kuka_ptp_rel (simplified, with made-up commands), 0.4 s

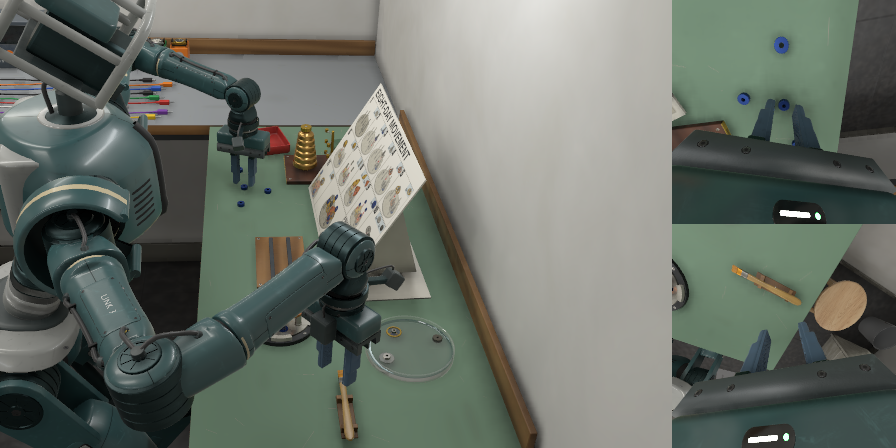R joints 95 75 -84 110 -85 100 1, 400 -369 141, 0 0 -100, 56 -83 0, 40. L joints 105 88 -116 123 85 -81 99, 332 384 27, 0 -1 -100, -90 44 0, 26. Torso joints 330. Base. Camera 201 -1179 935, 18 82 -55, 98 -19 5

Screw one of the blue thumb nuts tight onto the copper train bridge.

L: PTP_REL {A1 -1.37, A2 -0.34, A3 -0.79, A4 -0.39, A5 -1.09, A6 1.88, A7 0.13}
